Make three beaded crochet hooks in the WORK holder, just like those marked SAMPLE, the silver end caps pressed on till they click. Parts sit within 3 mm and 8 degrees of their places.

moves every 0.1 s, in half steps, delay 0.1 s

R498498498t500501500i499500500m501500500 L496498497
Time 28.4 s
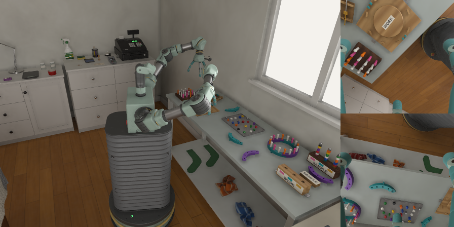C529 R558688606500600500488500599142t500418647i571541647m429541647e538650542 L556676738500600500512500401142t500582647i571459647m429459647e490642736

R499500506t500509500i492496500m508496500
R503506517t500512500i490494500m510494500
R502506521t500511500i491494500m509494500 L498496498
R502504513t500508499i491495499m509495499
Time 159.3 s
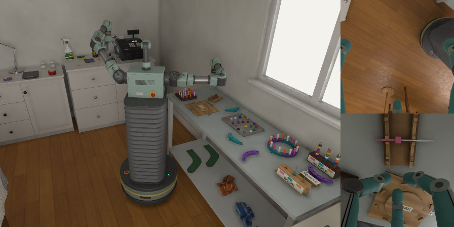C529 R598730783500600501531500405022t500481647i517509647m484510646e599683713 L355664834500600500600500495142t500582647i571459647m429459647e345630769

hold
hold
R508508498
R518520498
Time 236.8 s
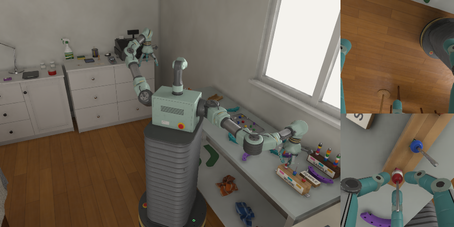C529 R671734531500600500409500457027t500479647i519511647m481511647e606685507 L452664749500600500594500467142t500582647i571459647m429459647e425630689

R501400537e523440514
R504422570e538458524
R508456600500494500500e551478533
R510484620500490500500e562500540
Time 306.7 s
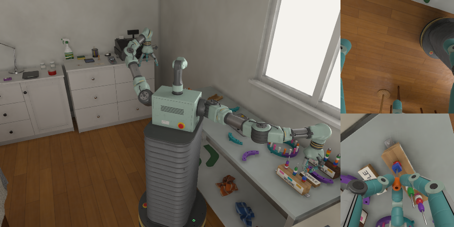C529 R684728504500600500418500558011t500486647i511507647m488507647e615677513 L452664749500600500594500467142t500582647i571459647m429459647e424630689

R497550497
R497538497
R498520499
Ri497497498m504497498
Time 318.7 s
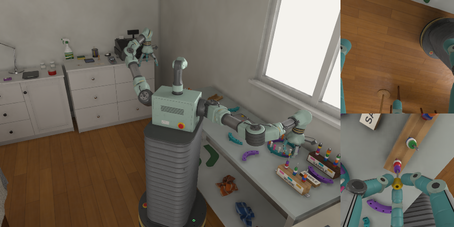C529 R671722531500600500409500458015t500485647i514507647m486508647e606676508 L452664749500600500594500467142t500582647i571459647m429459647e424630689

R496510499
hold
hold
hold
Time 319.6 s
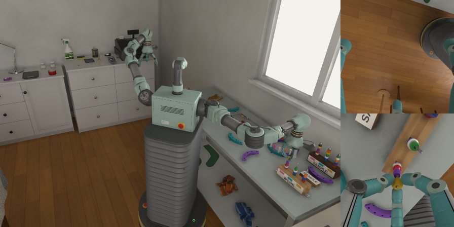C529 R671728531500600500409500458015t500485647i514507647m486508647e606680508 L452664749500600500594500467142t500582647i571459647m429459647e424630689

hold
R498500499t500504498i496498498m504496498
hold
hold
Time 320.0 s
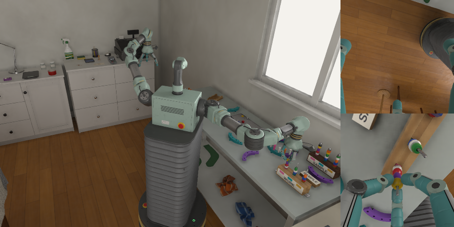C529 R671731531500600500409500458015t500485647i514507647m486508647e606682507 L452664749500600500594500467142t500582647i571459647m429459647e424630689

hold
Rt500503499i497498499m504498498
Rt500501499i499499499m502499499
Rt500499500i501500500m499500500
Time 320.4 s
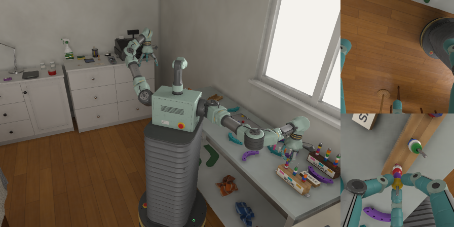C529 R671731531500600500409500458015t500485647i513508647m486507647e606682507 L452664749500600500594500467142t500582647i571459647m429459647e424630689

Rt500498500i502501500m498501500
Rt500497500i503502500m497501500
Rt500496500i504502500m496502500
Rt500496500i503502500m497502500
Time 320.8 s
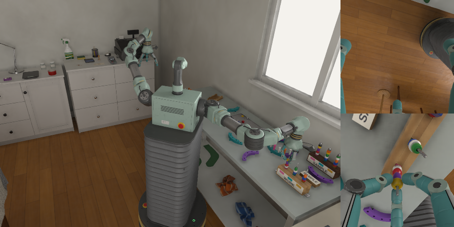C529 R671731531500600500409500458019t500483647i515509647m484508647e606682507 L452664749500600500594500467142t500582647i571459647m429459647e424630689

Rt500497500
Ri501501500
hold
hold
R498484499
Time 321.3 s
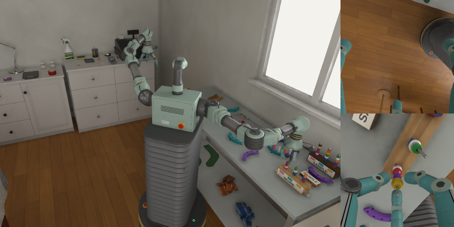C529 R671731531500600500409500458027t500479647i518511647m481510647e606682507 L452664749500600500594500467142t500582647i571459647m429459647e424630689

R498464499e505484503
R497438511
R494420529
R490432565500492500500
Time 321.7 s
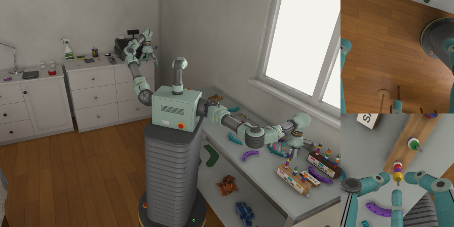C529 R671724532500600500409500458027t500479647i518511647m481510647e606679508 L452664749500600500594500467142t500582647i571459647m429459647e424630689

R487456598500484500500e533482521
R485484621502478499500e543506525
R486500629502476499500e551516531
R486508629502476499500e559520539
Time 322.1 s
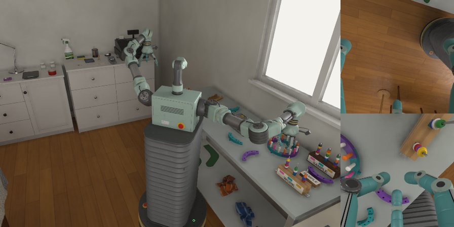C529 R669717549500600500413500450027t500479647i518511647m481510647e611675511 L452664749500600500594500467142t500582647i571459647m429459647e424630689

R484514630500476500500e566522547
R484514630500478500500e571518556
R484516630500478500500e572520562
R484516630502478499500
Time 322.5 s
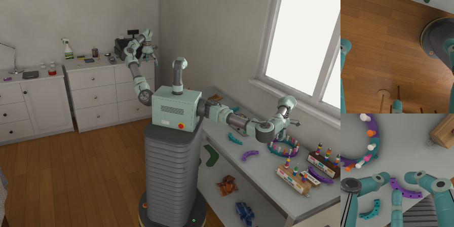C529 R667720573500600500422500438027t500479647i518511647m481510647e622678519 L452664749500600500594500467142t500582647i571459647m429459647e424630689

R484516630502478499500
R484516630502478499500
R484514630500478500500
R484514630500478500500e569512601
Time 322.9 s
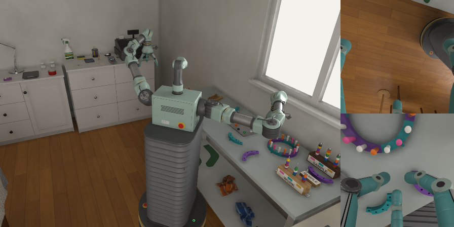C529 R665723596500600500431500428027t500479647i518511647m481510647e635680531 L452664749500600500594500467142t500582647i571459647m429459647e424629689

R484514630500478500500
R484516630502480499500
R484514630502480499500
R484516630502478499500
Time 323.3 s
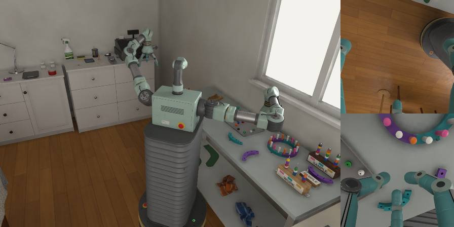C529 R662727622500600500442500419027t500479647i518511647m481510647e648681555 L452664749500600500594500467142t500582647i571459647m429459647e424630689

R484516630500478500500
R484516630500478500500
R484516630502478499500
R484514630502478499500
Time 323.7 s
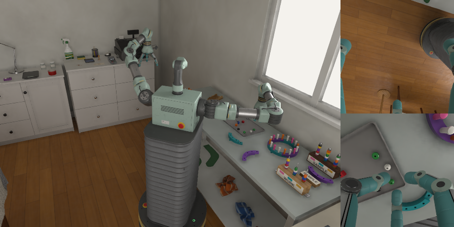C529 R660730643500600500452500412027t500479647i518511647m481510647e653682571 L452664749500600500594500467142t500582647i571459647m429459647e424630689

R483514628502478499500e507502629
R483514628500478500500
R486514629502480499500
R486518629502478499500
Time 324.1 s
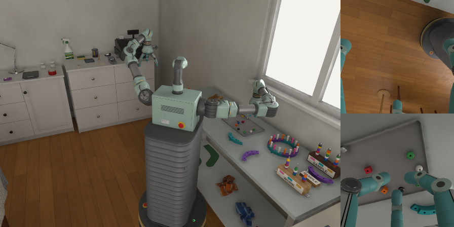C529 R657733666500600500464500407027t500479647i518511647m481510647e654683593 L452664749500600500594500467142t500582647i571459647m429459647e423629689

R486520629502478499500
R485524627501474498500
R485530625501472498500
R485542613501478498500
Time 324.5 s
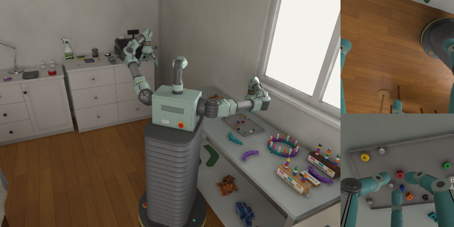C529 R655737689500600500478500402027t500479647i518511647m481510647e650684616 L452664749500600500594500467142t500582647i571459647m429459647e423629689

R487554598502486499500
R491556567
R495550539
R498530515
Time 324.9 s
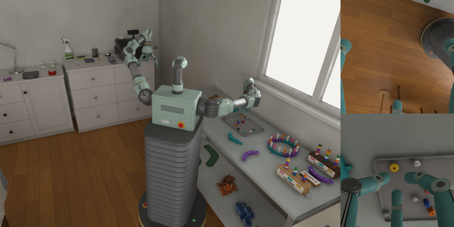C529 R653748707500600500487500401027t500479647i518511647m481510647e641688636 L452664749500600500594500467142t500582647i571459647m429459647e423629689

R499514502
hold
hold
hold
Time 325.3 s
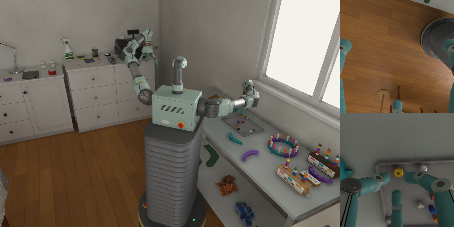C529 R653750707500600501487501401027t500479647i518511647m481510647e640690637 L452664749500600500594500467142t500582647i571459647m429459647e423629689

hold
hold
R501498496
hold
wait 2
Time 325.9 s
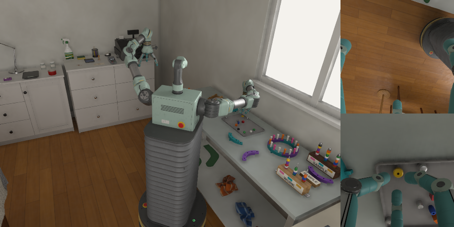C529 R653750707500600501487501401027t500479647i518511647m481510647e640690637 L452664749500600500594500467142t500582647i571459647m429459647e423629689

R497508497498500501500
R496520495
R494534495
R496538495
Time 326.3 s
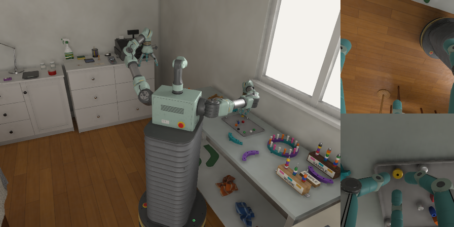C529 R653754707500600500487500401027t500479647i518511647m481510647e640691637 L452664749500600500594500467142t500582647i571459647m429459647e423629689

R497534497
R499526496
hold
R499504498
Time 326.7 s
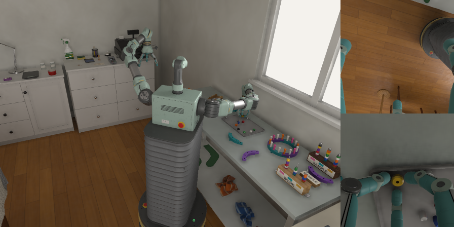C529 R653759707500600500487500401027t500479647i518511647m481510647e640694637 L452664749500600500594500467142t500582647i571459647m429459647e423629689

hold
Rm500501499
hold
Rt500504500i496498500m505498500
Rt500505500m504498500
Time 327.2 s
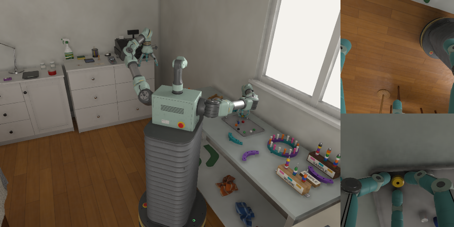C529 R653759707500600500487500401026t500479647i518511647m482511646e639695637 L452664749500600500594500467142t500582647i571459647m429459647e423629689

Rt500505500i496497500
Rt500505500i496497500m504497500
Rt500505500i496497500
Rt500501500i499499500m500499500
R499500496t500503498i495497497m504498497
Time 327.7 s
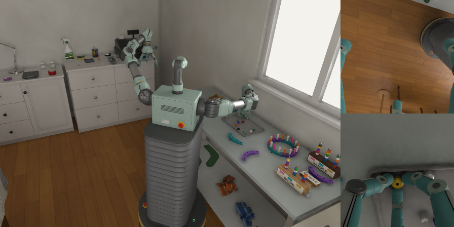C529 R653759707500600500487500401016t500485647i514508647m486508647e639694637 L452664749500600500594500467142t500582647i571459647m429459647e423629689

hold
R499496496
R499482496i497498498
R498460494
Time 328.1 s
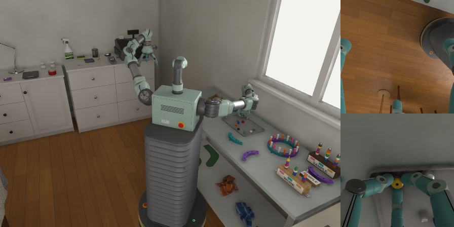C529 R653759707500600500487500401016t500485647i513508646m486508646e640694637 L452664749500600500594500467142t500582647i571459647m429459647e423629689

R501428483
R503408466
R506406436500506500500
R510420407500512500500
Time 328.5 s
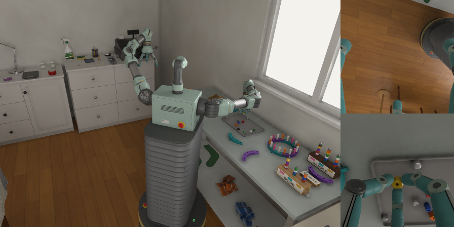C529 R653747703500600500486500401016t500485647i514508646m486508646e642689634 L452664749500600500594500467142t500582647i571459647m429459647e423629689

R514440385500518500500
R515454375498522501500
R516466370498524501500
R516472370498522501500
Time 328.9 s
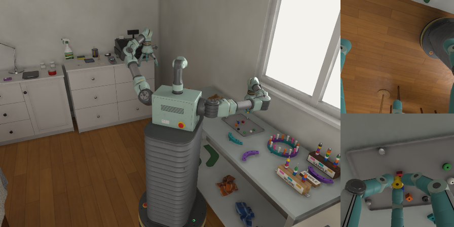C529 R656737684501600500476500403016t500485647i514508646m486508646e650683616 L452664749500600500594500467142t500582647i571459647m429459647e423629689

R516476368501520502500
R516478368501520502500
R516478368500520500500i496497498m502498499
R516480368498520501500
